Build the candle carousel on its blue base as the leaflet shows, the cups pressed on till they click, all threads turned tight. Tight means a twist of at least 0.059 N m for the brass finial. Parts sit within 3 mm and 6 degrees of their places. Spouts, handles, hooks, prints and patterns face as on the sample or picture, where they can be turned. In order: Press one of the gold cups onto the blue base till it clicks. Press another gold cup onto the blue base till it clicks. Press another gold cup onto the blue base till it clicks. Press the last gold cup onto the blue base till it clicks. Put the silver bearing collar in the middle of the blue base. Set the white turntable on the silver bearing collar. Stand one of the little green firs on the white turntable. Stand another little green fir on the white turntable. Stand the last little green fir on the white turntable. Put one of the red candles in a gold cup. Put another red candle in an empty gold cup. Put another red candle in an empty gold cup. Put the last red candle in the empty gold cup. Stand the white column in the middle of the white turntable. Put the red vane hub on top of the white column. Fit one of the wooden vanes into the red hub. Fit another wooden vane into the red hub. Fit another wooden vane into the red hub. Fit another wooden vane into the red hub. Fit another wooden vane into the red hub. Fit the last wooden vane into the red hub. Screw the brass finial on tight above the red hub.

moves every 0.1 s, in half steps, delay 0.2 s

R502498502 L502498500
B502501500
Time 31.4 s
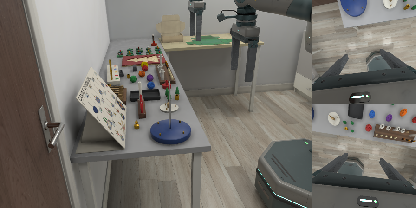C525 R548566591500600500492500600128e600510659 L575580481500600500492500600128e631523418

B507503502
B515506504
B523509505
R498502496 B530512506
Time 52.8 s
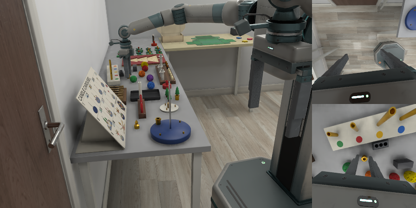C525 R453630639500600500519500598038e535542644 L560571380500600500478500598128e632528340

hold
hold
hold
hold
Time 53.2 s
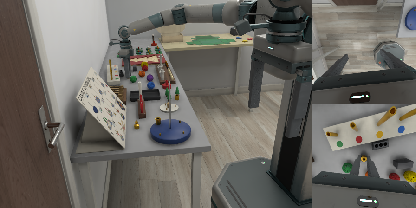C525 R453630639500600501519499598023e535542644 L560571379500600500478500598128e632528340

hold
R502476492
R503450480498498502500
R506418458
R511402435500496500500
R516400413500496498500
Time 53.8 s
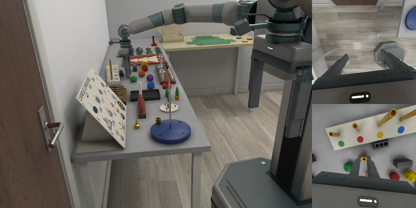C525 R453627638500600500519500598023e536541644 L560571380500600500478500598128e632528340

R519408397500494498500e494460492
R526426385
R532444374498494500500
R540462370498494500500
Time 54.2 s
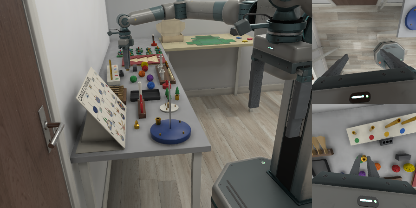C525 R454611624500600500517500599023e537535645 L560571379500600500478500598128e632528340

R541470366498494498500
R541476366500494498500
R541476364
R541476364498494500500e460484458
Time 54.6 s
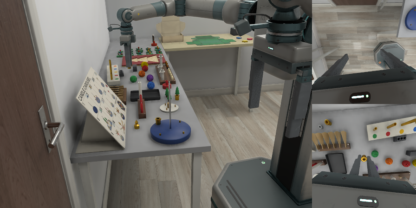C525 R460604603499600500513500599023e535532644 L560571379500600500478500598128e632528340

R541476364e455480450
R541476366498494500500
R541476366
R541476364498494498500
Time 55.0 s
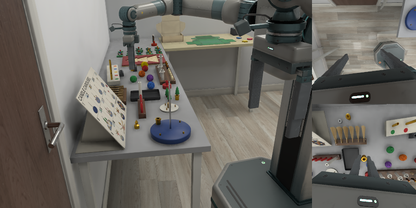C525 R466600579499600500510500599023e529529637 L560571379500600500478500598128e632529340

R541476364498494498500
R541476364e446478417
R541476366500494500500
R541476366
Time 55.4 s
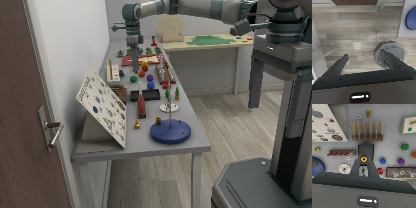C525 R473596556500600500507500600023e520527627 L560571379500600500478500598128e632529340

R541478366498494500500
R541480366498494500500
R541486364498494500500
R541498364498494500500e460492382
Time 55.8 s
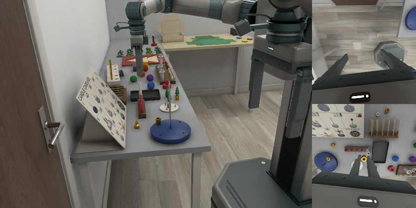C525 R479592533500600501504499600023e512523611 L560571379500600500478500598128e632529340

R539510366e466494382
R539524368498494500500
R538536372
R536550374498494500500
